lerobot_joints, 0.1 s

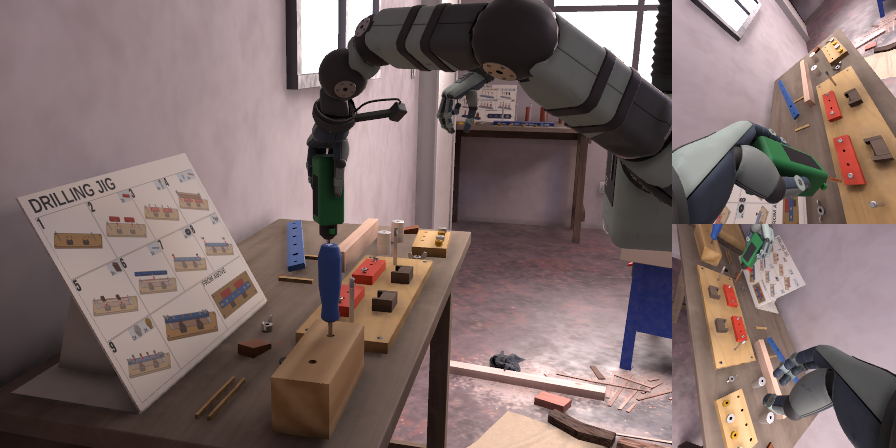R joints 165 74 54 116 78 -25 -73, 407 -320 286, -1 0 -100, 87 50 -1, 22, tips 13 22 105, 20 57 106, 6 56 106, -8 34 55. L joints 129 37 60 89 43 -31 -80, 554 131 231, 0 1 -100, -54 84 1, 36, tips 13 -13 104, 16 -61 106, 3 -61 105, -10 -61 102. Torso joints 713. Base. Camera 251 1181 432, 26 -94 -23, -96 -27 0
{"right_j1.pos": 165.3, "right_j2.pos": 73.9, "right_j3.pos": 53.9, "right_j4.pos": 115.5, "right_j5.pos": 78.2, "right_j6.pos": -25.3, "right_j7.pos": -72.8, "right_grip.pos": 27, "right_thumb_x.pos": 12.7, "right_thumb_y.pos": 22.5, "right_thumb_z.pos": 104.6, "right_index_x.pos": 20.3, "right_index_y.pos": 56.8, "right_index_z.pos": 105.7, "right_middle_x.pos": 5.6, "right_middle_y.pos": 56.3, "right_middle_z.pos": 105.6, "right_ring_x.pos": -8.3, "right_ring_y.pos": 33.7, "right_ring_z.pos": 55.2, "left_j1.pos": 129.2, "left_j2.pos": 36.5, "left_j3.pos": 59.5, "left_j4.pos": 88.8, "left_j5.pos": 43.0, "left_j6.pos": -31.0, "left_j7.pos": -79.8, "left_grip.pos": 44, "left_thumb_x.pos": 13.2, "left_thumb_y.pos": -13.1, "left_thumb_z.pos": 104.5, "left_index_x.pos": 16.4, "left_index_y.pos": -61.4, "left_index_z.pos": 105.5, "left_middle_x.pos": 2.5, "left_middle_y.pos": -61.2, "left_middle_z.pos": 105.0, "left_ring_x.pos": -10.4, "left_ring_y.pos": -60.8, "left_ring_z.pos": 102.1, "t1.pos": 713.2, "forward.pos": 0.0, "left.pos": 0.0, "turn_left.pos": 0.0}

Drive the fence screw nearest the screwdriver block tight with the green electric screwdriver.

{"right_j1.pos": 165.3, "right_j2.pos": 74.0, "right_j3.pos": 53.9, "right_j4.pos": 115.6, "right_j5.pos": 78.2, "right_j6.pos": -25.3, "right_j7.pos": -72.8, "right_grip.pos": 27, "right_thumb_x.pos": 12.8, "right_thumb_y.pos": 22.3, "right_thumb_z.pos": 104.6, "right_index_x.pos": 20.2, "right_index_y.pos": 56.1, "right_index_z.pos": 105.7, "right_middle_x.pos": 5.6, "right_middle_y.pos": 56.4, "right_middle_z.pos": 105.5, "right_ring_x.pos": -8.3, "right_ring_y.pos": 33.7, "right_ring_z.pos": 54.8, "left_j1.pos": 129.0, "left_j2.pos": 37.3, "left_j3.pos": 59.7, "left_j4.pos": 91.9, "left_j5.pos": 42.1, "left_j6.pos": -30.3, "left_j7.pos": -80.2, "left_grip.pos": 26, "left_thumb_x.pos": 14.2, "left_thumb_y.pos": -52.1, "left_thumb_z.pos": 89.5, "left_index_x.pos": 16.6, "left_index_y.pos": -36.6, "left_index_z.pos": 97.5, "left_middle_x.pos": 3.3, "left_middle_y.pos": -49.0, "left_middle_z.pos": 101.1, "left_ring_x.pos": -10.1, "left_ring_y.pos": -56.1, "left_ring_z.pos": 101.1, "t1.pos": 713.4, "forward.pos": 0.1, "left.pos": 0.0, "turn_left.pos": 0.0}
